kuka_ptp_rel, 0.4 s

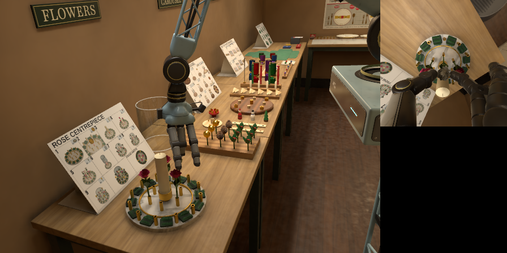R joints 17 45 15 117 -24 17 -107, 649 -33 210, 7 5 -100, -54 84 0, 27, tips 0 -27 176, 30 108 169, 0 24 178, -30 107 169. Torso joints 732. Camera 377 817 692, 23 -88 -41, -97 -22 -7

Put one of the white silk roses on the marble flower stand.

PTP_REL {A1 -0.79, A2 1.73, A3 -1.07, A4 -0.26, A5 -0.67, A6 -2.20, A7 0.58}
GRIP(12.5)
